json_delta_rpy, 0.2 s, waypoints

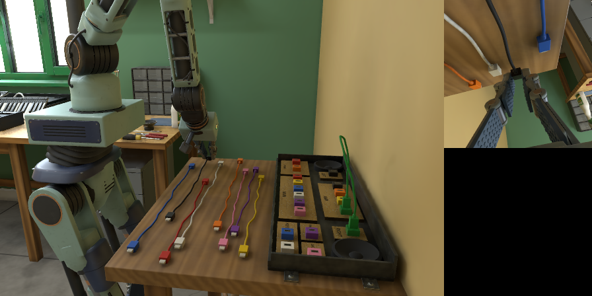R 312 126 44, 1 69 -72, -100 1 0, 15. Base. Camera 542 -921 384, -17 94 -29, 98 17 -1

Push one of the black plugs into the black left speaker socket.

{"arm": {"position": {"x": 13.1, "y": -1.4, "z": 30.0}, "rotation": {"roll": -13.0, "pitch": 0.0, "yaw": 0.5}, "grip": 0.00}, "base": {"forward": -0.5, "left": 0.1, "turn_left": 0.0}}
